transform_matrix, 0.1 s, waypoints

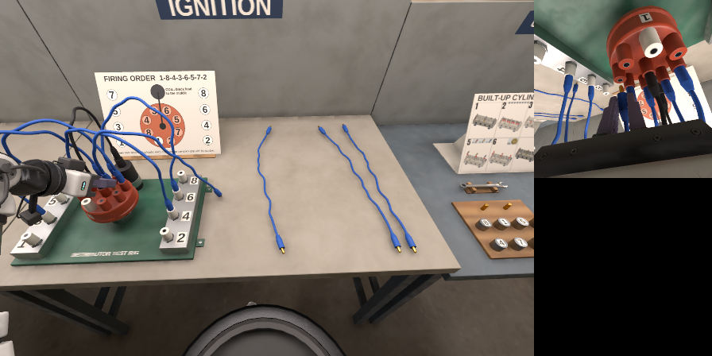R 661 385 188, 61 -22 -76, 33 94 -1, 15. Base. Head -2 47. Camera 249 -2 633, 68 -2 -73, -3 -100 0
matrix: -0.718 0.334 0.610 0.661 0.248 0.942 -0.224 0.385 -0.650 -0.009 -0.760 0.188; gripper: 0.015
base: 0.000 0.000 0.000
head: -0.029 0.821

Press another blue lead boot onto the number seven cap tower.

matrix: -0.718 0.334 0.610 0.661 0.248 0.942 -0.225 0.385 -0.650 -0.010 -0.760 0.182; gripper: 0.000
head: -0.042 0.817
